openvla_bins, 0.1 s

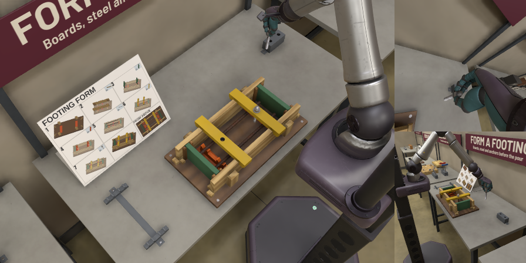R 276 -382 1515, 1 52 85, -24 -83 51, 11, tips 15 33 123, 24 58 124, 6 60 125, -10 43 56, -22 42 51. Base. Camera 2154, -1 -52 -85

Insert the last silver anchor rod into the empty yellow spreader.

120 143 118 128 128 128 0 128 128 128 128 128 128 128 128 128 128 128 128 128 128 128 128 128 128
